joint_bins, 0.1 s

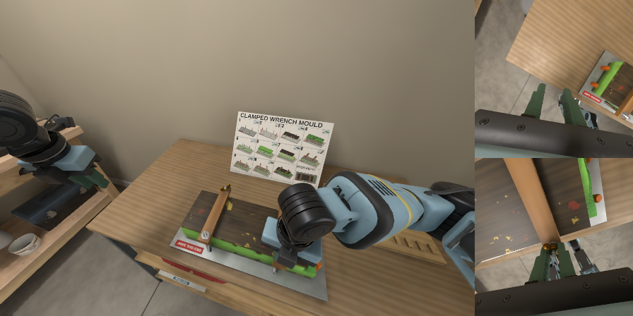R joints 90 34 -82 135 78 -99 122, 297 -111 138, 0 0 -100, -39 -92 0, 15. L joints 98 74 -64 121 87 -98 46, 425 367 269, 21 0 -98, 1 -100 0, 30. Torso joints 472. Base. Head 0 40. Camera 154 0 582, 77 0 -64, 0 -100 0

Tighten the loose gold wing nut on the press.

128 128 128 128 128 128 128 69 128 128 128 128 128 128 128 69 128 128 128 128 128 128
